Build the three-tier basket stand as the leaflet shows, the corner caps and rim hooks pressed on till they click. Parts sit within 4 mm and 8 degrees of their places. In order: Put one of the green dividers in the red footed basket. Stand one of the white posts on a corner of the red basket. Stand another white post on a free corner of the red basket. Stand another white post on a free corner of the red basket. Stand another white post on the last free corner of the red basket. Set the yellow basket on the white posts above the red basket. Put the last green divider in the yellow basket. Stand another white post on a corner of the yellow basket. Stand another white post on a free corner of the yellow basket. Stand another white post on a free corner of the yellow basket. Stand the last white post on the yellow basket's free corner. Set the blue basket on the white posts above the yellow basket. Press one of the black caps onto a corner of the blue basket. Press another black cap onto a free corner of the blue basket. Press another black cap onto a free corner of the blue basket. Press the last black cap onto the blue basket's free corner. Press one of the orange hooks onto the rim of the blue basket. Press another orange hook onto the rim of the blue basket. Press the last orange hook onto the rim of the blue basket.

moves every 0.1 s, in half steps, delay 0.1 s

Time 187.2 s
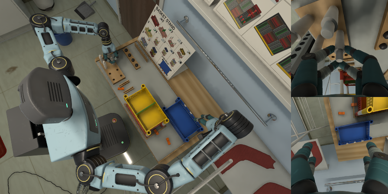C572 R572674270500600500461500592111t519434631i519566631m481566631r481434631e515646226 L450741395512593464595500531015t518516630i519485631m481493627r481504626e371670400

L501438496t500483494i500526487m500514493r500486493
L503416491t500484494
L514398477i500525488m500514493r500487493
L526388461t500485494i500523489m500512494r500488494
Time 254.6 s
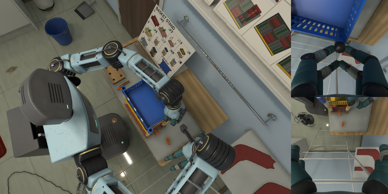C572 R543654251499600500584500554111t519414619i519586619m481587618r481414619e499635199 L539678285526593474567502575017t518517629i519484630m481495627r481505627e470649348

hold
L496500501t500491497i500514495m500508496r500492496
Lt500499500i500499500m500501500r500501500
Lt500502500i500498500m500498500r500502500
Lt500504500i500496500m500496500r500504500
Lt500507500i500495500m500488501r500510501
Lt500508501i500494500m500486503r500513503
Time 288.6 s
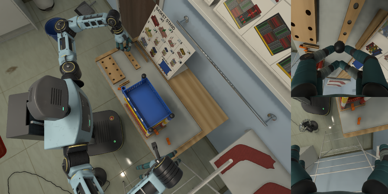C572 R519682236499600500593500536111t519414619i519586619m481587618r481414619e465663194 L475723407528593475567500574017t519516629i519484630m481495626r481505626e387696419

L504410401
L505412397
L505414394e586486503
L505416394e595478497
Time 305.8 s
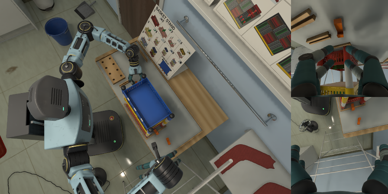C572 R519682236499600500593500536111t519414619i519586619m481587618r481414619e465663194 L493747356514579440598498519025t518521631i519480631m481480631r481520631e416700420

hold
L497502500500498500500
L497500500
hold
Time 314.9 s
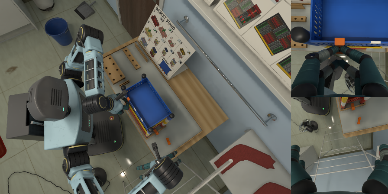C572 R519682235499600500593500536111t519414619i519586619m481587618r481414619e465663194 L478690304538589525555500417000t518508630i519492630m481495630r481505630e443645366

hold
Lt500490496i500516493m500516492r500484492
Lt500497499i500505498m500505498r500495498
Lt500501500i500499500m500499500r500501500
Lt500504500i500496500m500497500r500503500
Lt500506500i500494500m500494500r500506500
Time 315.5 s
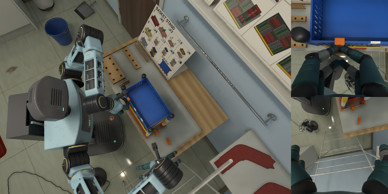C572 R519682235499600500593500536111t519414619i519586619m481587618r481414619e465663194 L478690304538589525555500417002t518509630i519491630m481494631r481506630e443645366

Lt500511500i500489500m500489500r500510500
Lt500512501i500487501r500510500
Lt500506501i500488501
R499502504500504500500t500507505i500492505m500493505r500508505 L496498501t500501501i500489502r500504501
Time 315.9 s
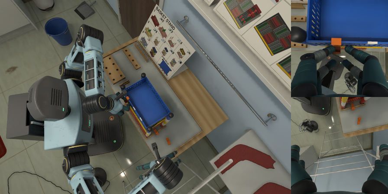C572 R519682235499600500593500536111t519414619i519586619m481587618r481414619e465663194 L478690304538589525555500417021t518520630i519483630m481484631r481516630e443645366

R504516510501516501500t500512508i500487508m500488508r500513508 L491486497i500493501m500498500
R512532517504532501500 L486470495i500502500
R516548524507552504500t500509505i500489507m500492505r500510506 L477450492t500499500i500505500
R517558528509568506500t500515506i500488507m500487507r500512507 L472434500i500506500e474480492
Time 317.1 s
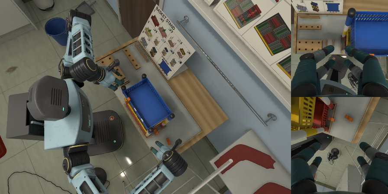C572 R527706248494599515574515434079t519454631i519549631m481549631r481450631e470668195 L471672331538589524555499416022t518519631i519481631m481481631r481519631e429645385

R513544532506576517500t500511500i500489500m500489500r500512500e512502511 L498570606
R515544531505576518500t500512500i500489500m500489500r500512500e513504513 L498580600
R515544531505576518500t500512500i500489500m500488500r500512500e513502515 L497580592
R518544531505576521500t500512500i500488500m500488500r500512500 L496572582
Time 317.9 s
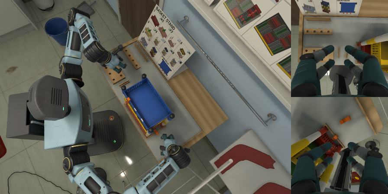C572 R534723259489595528484526405030t519477631i519524632m481523631r481477631e476670200 L471694362538589524555499416022t518519631i519481631m481481631r481519631e416668412

R523552525502574527500t500506498i500492498m500492498r500508498
R525554526502574527500t500501500i500498500m500498500r500502500e526530519
R524558524500574528500
R523562522501572531500m500502501r500498501
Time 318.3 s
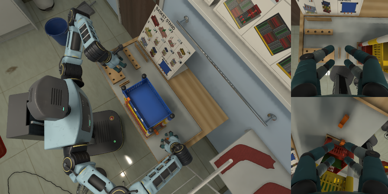C572 R538733264487593535439520423022t519481631i519519631m481519631r481481631e480675204 L471694362538589524555500417022t518519631i519481631m481481631r481519631e416669413

R520568517501568531500
R517570514500562528500
R511564508499546521500
R506552503499530513500
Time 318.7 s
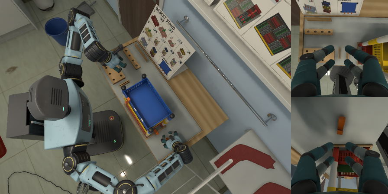C572 R542745268484590541411505455024t519480631i519520631m481520631r481480631e485681207 L471694363538589524555500417022t518519631i519481631m481481631r481519631e416669413

R500530500
R497512500500506500500
R497502500500502500500
hold
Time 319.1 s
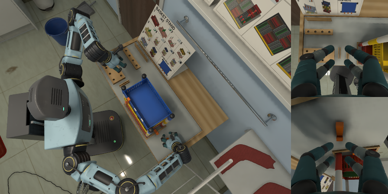C572 R543751268485590542407501464024t519480631i519520631m481520631r481480631e486684208 L471694362538589524555500417022t518519631i519481631m481481631r481519631e416669413

hold
hold
hold
L497498497
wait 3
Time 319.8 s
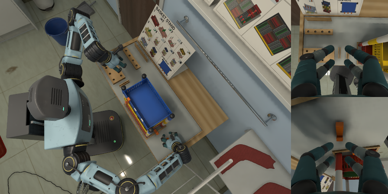C572 R543751268484590542407501464024t519480631i519520631m481520631r481480631e486684208 L471694362538589524555500417022t518519631i519481631m481481631r481519631e416669413

R497512500
R497526500
R497536500
R499536499500502500500 L499500499
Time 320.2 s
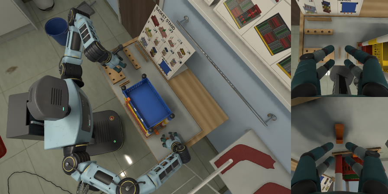C572 R543754268484590542407500464024t519480631i519520631m481520631r481480631e486685209 L471694362538589524555500417022t518519631i519481631m481481631r481519631e416669413

R499524499
hold
hold
Rt500505500i500494500m500495500r500505500
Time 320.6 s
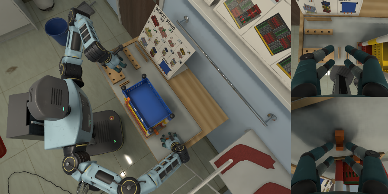C572 R543758268484590542406500465024t519480631i519520631m481520631r481480631e487687209 L471694362538589524555500417022t518519631i519481631m481481631r481519631e416669412

hold
Rt500505500m500494500r500505500
Rt500505500i500494500m500494500r500505500
Rt500505500i500494500m500494500r500505500
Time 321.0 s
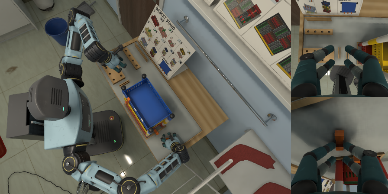C572 R543758268485590542406500465014t519485631i519515631m481515631r481484631e487687209 L471694362538589524555500417022t518519631i519481631m481481631r481519631e416669412

Rt500505500i500494500m500494500r500505500
Rt500501500i500499500m500494500r500505500
Rm500494500r500505500
Rm500495500r500505500
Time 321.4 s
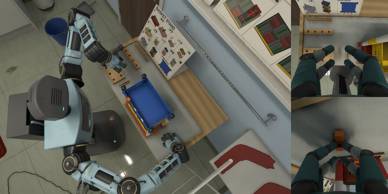C572 R543758268485590542406500465008t519488632i519512632m481509631r481489631e487687209 L471694362538589524555500417022t518519631i519481631m481481631r481519631e416669412

Rt500502499i500497499m500498500
Rt500511495i500483493m500487493r500513493
Rt500520490i500471483m500474483r500525483
Rt500525486i500463475m500466474r500533475
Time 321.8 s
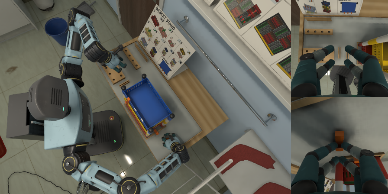C572 R543758268485590542406500465004t519490631i519511631m481505631r481494631e487687209 L471694362538589524555500417022t518519631i519481631m481481631r481519631e416669412

Ri500465476m500468475
Rt500521488r500531477
Rt500519490i500470481m500471479r500528480
Rt500513494i500478488m500479487r500521488
Rt500508497i500485493m500485492r500514493
R497496500
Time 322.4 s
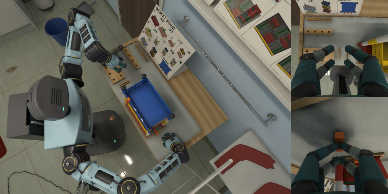C572 R543758268485590542406500465000t519492630i519508630m481504630r481494630e487687209 L471694362538589524555500417022t518519631i519481631m481481631r481519631e416669412

R496478499500498497500
R496452499501496496500t500509496
R493418499501488487500
R490390499502482480500
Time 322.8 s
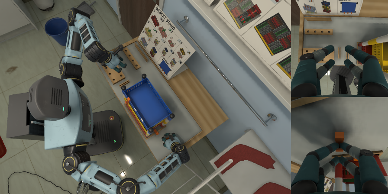C572 R543754268485590542407502464001t519491630i519508630m481505630r481494630e486685208 L471694362538589524555500417022t518519631i519481631m481481631r481519631e416669412

R487374499504474473500t500510495i500483491m500483490r500516490
R486372497504470470500t500513494i500479489m500480488r500520488
R483376497502468469500t500515493i500476486m500476485r500523486
R483382497501468467500t500517491i500473483m500474482r500526483
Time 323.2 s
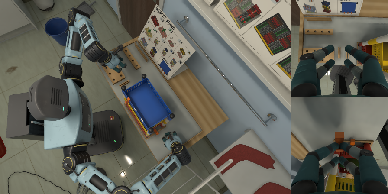C572 R541734268493591542414516451000t519492630i519508630m481505630r481494630e481677202 L471694362538589524555500417022t518519631i519481631m481481631r481519631e416669412

R482388499501468467500t500519489i500470480m500471479r500529480e471464484
R479394499498468468500t500521488i500467477m500468476r500531477e471464486
R477398500498468468500e474468489
R476402502498468468500e476474491
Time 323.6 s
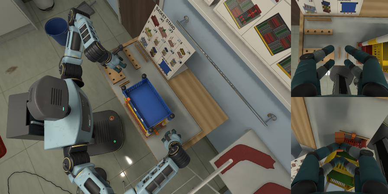C572 R538713267504591542431533436000t519492629i519508630m481504630r481494630e475671199 L471694362538589524555500417022t518519631i519481631m481481631r481519631e416669412

R476406505495468468500
R475408506495470468500
R473410508495470468500
R472412509492470468500
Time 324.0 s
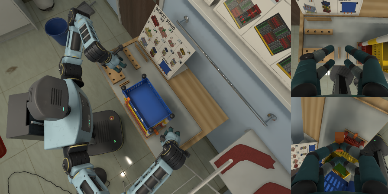C572 R535696268515590541453543423000t519492629i519508630m481504630r481494630e470666197 L471694362538589524555500417022t518519631i519481631m481481631r481519631e416669412

R469416512492468468500
R465418516491468466500
R461420520490470468500e480470506
R458422523490470468500e478468509
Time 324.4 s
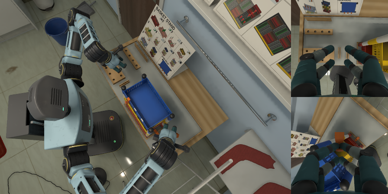C572 R530680270525588541478547414000t519492629i519508630m481504630r481494630e467662196 L471694362538589524555500417022t518519631i519481631m481481631r481519631e416669412

R451426528490470468500
R444432532488470466500
R436440538487472468500
R429450542485472469500
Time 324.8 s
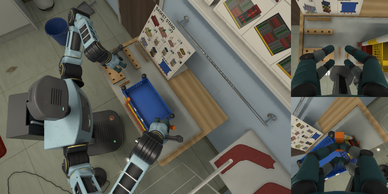C572 R522667275536584541504542409000t519492629i519508630m481504630r481494630e463657198 L471694362538589524555500417022t518519631i519481631m481481631r481519631e416669412

R420466545484472468500
R412482548484472468500
R403502546484472468500e489492497
R399524541482472469500e497502494
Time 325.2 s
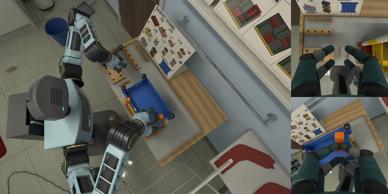C572 R509660283546580539528529408000t519492629i519508630m481504630r481494630e459653199 L471694362538589524555500417022t518519631i519481631m481481631r481519631e416669412

R402552533482474469500e503512489
R409576526481476471500
R427596515483478475500
R446604507484482479500
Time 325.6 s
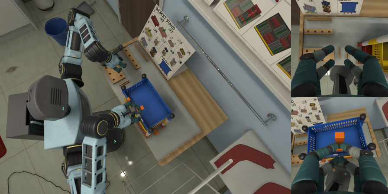C572 R491667290556574539546511412000t519492629i519508630m481504630r481494630e458653197 L471694362538589524555500417022t518519631i519481631m481481631r481519631e416669412

R470594502490488487500
R486572497
R494542497
hold
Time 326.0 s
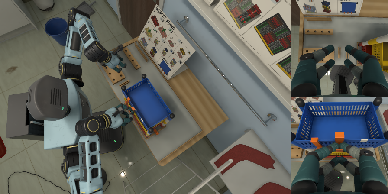C572 R485684291560570538554499416000t519492629i519508630m481504630r481494630e459656195 L471694362538589524555500417022t518519631i519481631m481481631r481519631e416669412

hold
hold
hold
R501498501499500501500
R506500503497500503500
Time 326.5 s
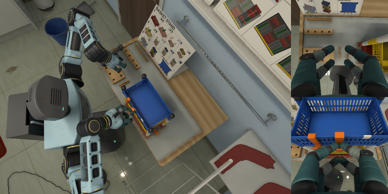C572 R485686291559571538554500416000t519492629i519508630m481504630r481494630e459657195 L471694362538589524555500417022t518519631i519481631m481481631r481519631e416669412

R507500504494500503500
R509500506493500504500
R507500504494500503500
R503504503e500494506
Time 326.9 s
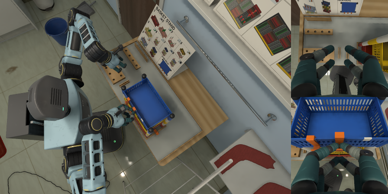C572 R486686292558573536554498416000t519492629i519508630m481504630r481494630e460656196 L471694362538589524555500417022t518519631i519481631m481481631r481519631e416669412

R499508499e497496500
R497512497
R499512499
R499512499
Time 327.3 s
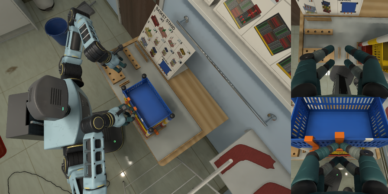C572 R487688292557574535554498416000t519492629i519508630m481504630r481494630e460655197 L471694362538589524555500417022t518519631i519481631m481481631r481519631e416669412

R499512499
R497512500
R497512500
R497512500
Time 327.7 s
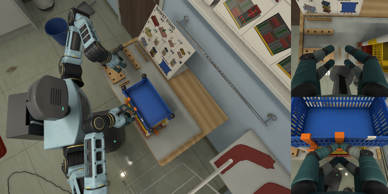C572 R487690292557574535554498416000t519492629i519508630m481504630r481494630e461655197 L471694362538589524555500417022t518519631i519481631m481481631r481519631e416669412

R499510499
hold
R499498499
hold
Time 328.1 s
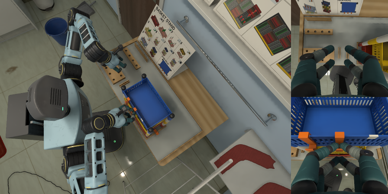C572 R487691292558574535554498416000t519492629i519508630m481504630r481494630e461656197 L471694362538589524555500417022t518519631i519481631m481481631r481519631e416669413

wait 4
Rt500516492i500474484m500475483r500525484
Rt500506498i500491496m500491496r500509496
Rt500499500i500501500m500501500r500499500
Rt500497500i500503500m500503500r500497500
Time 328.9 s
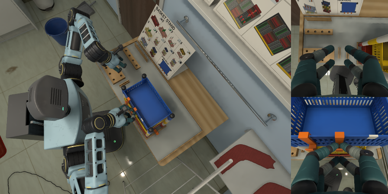C572 R487691292557574535554498416000t519492630i519508630m481504630r481494630e461656197 L471694362538589524555500417022t518519631i519481631m481481631r481519631e416669412

Rt500495500i500505500m500505500r500495500
Rt500490500i500510500m500511500r500490500
Rt500488501i500511501m500511501
Rt500489501i500511501m500509500r500493501
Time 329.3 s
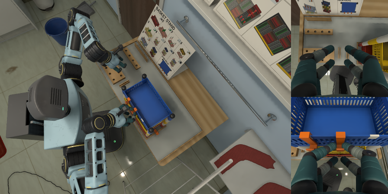C572 R487691292557574535554498416014t519484630i519515630m481512631r481487630e461656197 L471694362538589524555500417022t518519631i519481631m481481631r481519631e416669412

R496498499t500498501i500504501m500505500r500496501
R489488495t500500501i500499500m500501499r500499500
R481476488t500505499i500492498m500494498r500506498
R476460479501502501500t500509497i500484495m500486495r500514495
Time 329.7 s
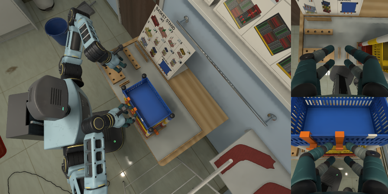C572 R486690292557574535554498416025t519479631i519520631m481518631r481482631e461656197 L471694362538589524555500417022t518519631i519481631m481481631r481519631e416669412

R478448474501504504500t499500500i500501500m500501500r500499500
R505430466504510513500t500497501m500506502r500494502
R540416458507516518500r500490503
R573414453510522524500m500506502
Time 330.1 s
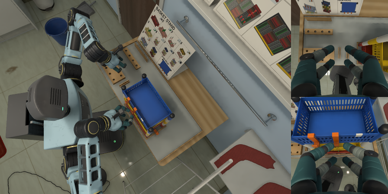C572 R484679287555576535551502414020t518480631i519517630m481516630r481484630e458656194 L470694362538589524555499417022t518519631i519481631m481481631r481519631e416669413

R594424452513526527500i500503501r500496501e507502504
R605444451512530528500m500502500r500498500
R611462454512532528500
R611488457512534528500
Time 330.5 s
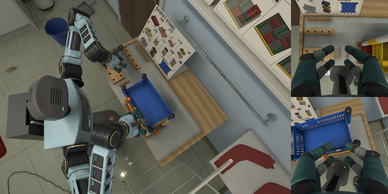C572 R499668279548582533538515409024t519479631i519520631m481520631r481480631e460657194 L471694362538589524555500417022t518519631i519481631m481481631r481519631e416669413

R610508458510534527500
R604530459509534528500
R596546462508534527500
R584562465508536527500
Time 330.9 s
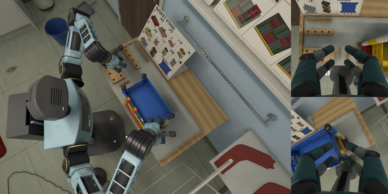C572 R520669271536588530512527405025t519479631i519521631m481520631r481480631e465659198 L471694362538589524555500417022t518519631i519481631m481481631r481519631e416669413

R574572466505536527500e526518511
R564582468505536527500e523518508
R555588469503536525500
R545594474503538525500
